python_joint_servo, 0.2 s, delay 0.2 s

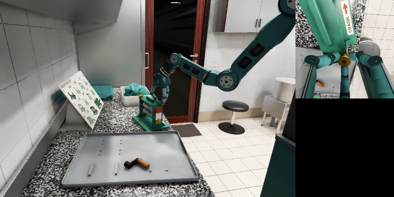R joints -45 25 88 11 -74 163, 420 364 1008, 0 0 -100, -47 -88 0, 24, tips 0 -21 152, 17 10 152, -18 11 152. Torso joints 832. Base. Camera -487 631 1358, 92 -19 -33, -20 -98 1
arm.servo_j([-0.777, 0.432, 1.531, 0.201, -1.290, 2.851])
arm.gripper.move(0.024)
arm.move_thumb(0.000, -0.021, 0.152)
arm.move_index(0.017, 0.010, 0.152)
arm.move_middle(-0.018, 0.011, 0.152)
torso.move(0.832)
base.move(0.000, 0.000, 0.000)

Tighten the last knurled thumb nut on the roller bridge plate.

arm.servo_j([-0.735, 0.469, 1.472, 0.409, -1.375, 2.520])
arm.gripper.move(0.029)
arm.move_thumb(0.000, -0.024, 0.152)
arm.move_index(0.019, 0.011, 0.152)
arm.move_middle(-0.021, 0.012, 0.152)
